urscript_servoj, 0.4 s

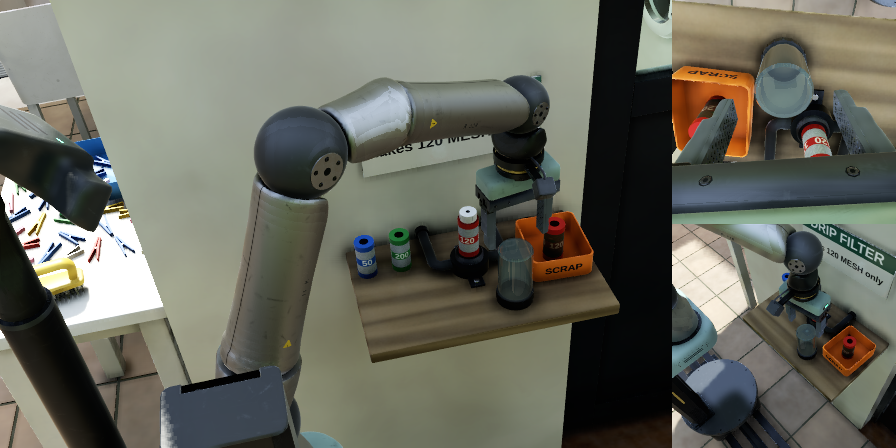R joints 68 15 7 98 -2 67 -69, 264 -423 140, 0 0 -100, -15 99 0, 76. Torso joints 421. Camera -626 -105 952, 77 -5 -63, -16 -98 -13
servoj([1.1929, 0.2603, 0.1282, 1.7133, -0.0316, 1.1736, -1.2103])
rq_move(79)
set_torso([0.421])

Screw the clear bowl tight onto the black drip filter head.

servoj([1.1852, 0.2905, 0.1222, 1.7667, -0.0358, 1.0898, -1.2018])
